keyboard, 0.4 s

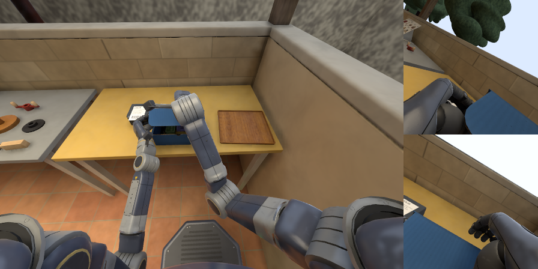R -95 372 439, -19 92 33, -5 -35 94, 67, tips 15 6 124, 21 88 125, 4 88 125, -13 88 122, -27 90 109. L -231 436 462, 31 19 93, 89 28 -35, 0, tips 15 -40 124, 20 -57 127, 4 -53 124, -12 -47 121, -27 -51 109. Base. Head -2 50. Camera 582, 0 77 64, 100 0 0

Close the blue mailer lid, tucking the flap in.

R> x1 L> thumb 2 14 5 index 0 -15 5 middle 0 -5 3
